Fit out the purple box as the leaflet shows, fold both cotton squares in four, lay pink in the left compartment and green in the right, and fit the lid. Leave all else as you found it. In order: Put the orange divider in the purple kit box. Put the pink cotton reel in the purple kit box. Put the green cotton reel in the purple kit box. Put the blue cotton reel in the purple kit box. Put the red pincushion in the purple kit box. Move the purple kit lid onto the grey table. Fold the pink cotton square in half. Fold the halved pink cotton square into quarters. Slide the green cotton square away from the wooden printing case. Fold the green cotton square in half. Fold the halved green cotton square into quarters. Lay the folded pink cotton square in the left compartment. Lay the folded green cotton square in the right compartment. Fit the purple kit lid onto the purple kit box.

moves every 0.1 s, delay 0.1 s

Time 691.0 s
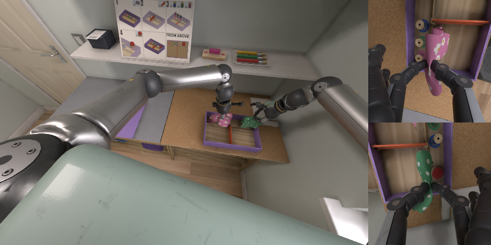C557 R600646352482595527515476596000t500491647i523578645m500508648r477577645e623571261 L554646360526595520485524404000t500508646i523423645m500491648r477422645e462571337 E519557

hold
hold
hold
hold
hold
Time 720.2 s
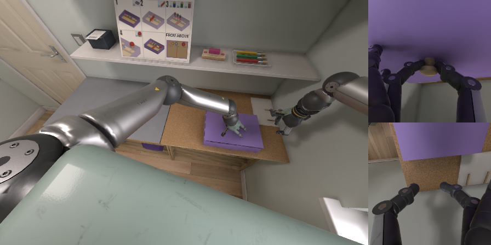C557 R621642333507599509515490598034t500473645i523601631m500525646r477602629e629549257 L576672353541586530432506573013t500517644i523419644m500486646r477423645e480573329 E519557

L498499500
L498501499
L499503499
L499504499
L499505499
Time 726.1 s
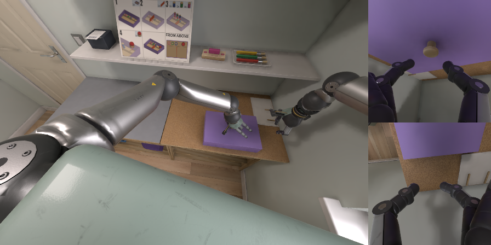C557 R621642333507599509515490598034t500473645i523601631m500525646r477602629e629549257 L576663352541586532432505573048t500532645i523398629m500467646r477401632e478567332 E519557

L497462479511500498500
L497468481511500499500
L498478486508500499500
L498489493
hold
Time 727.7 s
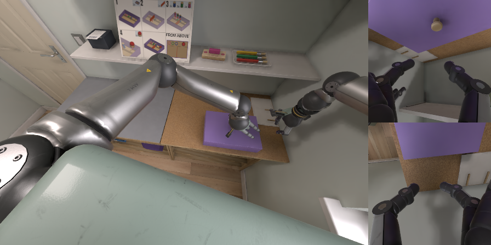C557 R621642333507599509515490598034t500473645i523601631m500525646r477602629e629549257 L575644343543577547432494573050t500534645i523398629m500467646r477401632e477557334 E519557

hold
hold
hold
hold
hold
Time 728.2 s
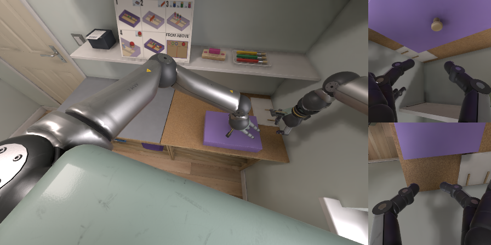C557 R621642333507599509515490598034t500473645i523601631m500525646r477602629e629549257 L575644343543577547432494573050t500534645i523398629m500467646r477401632e477557334 E519557

done
